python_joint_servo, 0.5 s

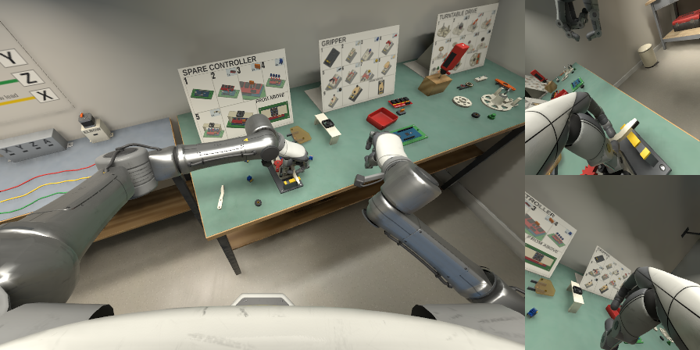R joints 1 45 -29 134 -18 -70 63, 546 -313 1042, 49 -9 -87, 85 -15 50, 6, tips 17 35 122, 19 67 123, 6 47 80, -11 43 71. L joints 54 22 -69 91 66 -49 -10, 577 -114 900, -2 -6 -100, -14 99 -5, 0, tips 18 -40 122, 19 -61 123, 7 -48 69, -11 -46 61. Torso joints 844. Base. Head 0 55. Camera 127 -2 1531, 57 0 -82, 0 -100 0
right.servo_j([0.025, 0.784, -0.512, 2.339, -0.314, -1.222, 1.101])
right.gripper.move(0.006)
right.move_thumb(0.017, 0.035, 0.122)
right.move_index(0.019, 0.067, 0.123)
right.move_middle(0.006, 0.047, 0.080)
right.move_ring(-0.011, 0.043, 0.071)
left.servo_j([0.948, 0.382, -1.204, 1.586, 1.146, -0.850, -0.169])
left.gripper.move(0.000)
left.move_thumb(0.018, -0.040, 0.122)
left.move_index(0.019, -0.061, 0.123)
left.move_middle(0.007, -0.048, 0.069)
left.move_ring(-0.011, -0.046, 0.061)
torso.move(0.844)
base.move(0.000, 0.000, 0.000)
head.move(0.001, 0.959)

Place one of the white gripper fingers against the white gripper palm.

right.move_index(0.018, 0.067, 0.123)
left.servo_j([0.952, 0.371, -1.210, 1.571, 1.134, -0.850, -0.168])
left.gripper.move(0.001)
left.move_thumb(0.018, -0.044, 0.121)
left.move_index(0.020, -0.056, 0.121)
head.move(0.003, 0.959)
